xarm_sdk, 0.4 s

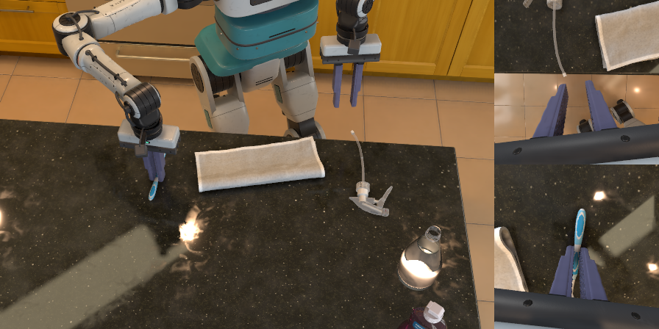R 409 -479 928, 0 0 -100, -59 -80 0, 10. L 479 -13 1035, 19 -8 -98, -37 -93 0, 30. Camera 1322 -676 2158, -55 26 -80, 44 90 0
right.set_servo_cartesian([408.8, -478.8, 928.1, -179.9, 0.0, -36.4])
right.set_gripper_position(67)
left.set_servo_cartesian([478.6, -12.9, 1034.7, 179.9, -12.0, -21.7])
left.set_gripper_position(198)

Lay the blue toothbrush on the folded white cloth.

right.set_servo_cartesian([410.2, -475.0, 955.7, -179.9, 0.0, -37.2])
right.set_gripper_position(41)
left.set_servo_cartesian([478.6, -12.8, 1034.7, 179.9, -12.0, -21.7])
